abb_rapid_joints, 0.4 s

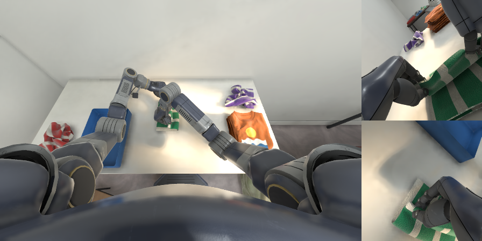R joints -17 35 -30 76 28 -94 -40, 408 75 57, 0 -36 -93, 0 93 -36, 3, tips 18 32 125, 21 50 126, 7 50 125, -13 47 122, -28 49 109. L joints 14 49 -23 38 73 -87 -95, 573 92 63, 0 -32 -95, 0 95 -32, 0, tips 14 -38 124, 22 -51 126, 2 -47 126, -13 -47 122, -27 -49 109. Torso joints 624. Base. Head 0 62. Camera 99 1 666, 47 0 -88, 0 -100 0
T_ROB_R: MoveAbsJ [-17.5,35.3,-30.2,75.7,28.2,-94.1,-40.3], vmax, fine, tool0;
T_ROB_R: g_MoveTo 3.3;
T_ROB_R: Set_thumb [17.9,31.8,125.2];
T_ROB_R: Set_index [20.9,50.4,125.6];
T_ROB_R: Set_middle [7.3,49.8,124.9];
T_ROB_R: Set_ring [-12.8,47.0,121.5];
T_ROB_R: Set_little [-28.1,48.7,109.2];
T_ROB_L: MoveAbsJ [14.1,48.8,-22.8,38.1,72.7,-87.2,-94.6], vmax, fine, tool0;
T_ROB_L: g_MoveTo 0.0;
T_ROB_L: Set_thumb [14.4,-37.6,123.8];
T_ROB_L: Set_index [21.9,-50.9,125.9];
T_ROB_L: Set_middle [2.2,-47.1,125.5];
T_ROB_L: Set_ring [-12.7,-47.0,122.1];
T_ROB_L: Set_little [-27.2,-49.2,109.3];
Set_torso [623.9];
Set_base [0.0,0.0,0.0];
Set_head [-0.1,61.9];

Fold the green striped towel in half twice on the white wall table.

T_ROB_R: MoveAbsJ [-20.6,37.7,-31.3,70.5,26.9,-93.5,-38.3], vmax, fine, tool0;
T_ROB_R: g_MoveTo 0.0;
T_ROB_R: Set_thumb [20.5,73.4,104.8];
T_ROB_R: Set_index [18.7,27.6,114.0];
T_ROB_R: Set_middle [5.2,38.9,119.3];
T_ROB_R: Set_ring [-12.7,46.6,121.4];
T_ROB_R: Set_little [-27.9,48.5,109.1];
T_ROB_L: MoveAbsJ [14.6,50.0,-21.2,31.3,74.6,-87.6,-100.9], vmax, fine, tool0;
T_ROB_L: Set_thumb [20.1,-73.9,104.9];
T_ROB_L: Set_index [18.3,-27.7,114.8];
T_ROB_L: Set_middle [5.6,-36.4,119.1];
T_ROB_L: Set_ring [-12.7,-47.9,122.0];
T_ROB_L: Set_little [-27.1,-49.1,109.3];
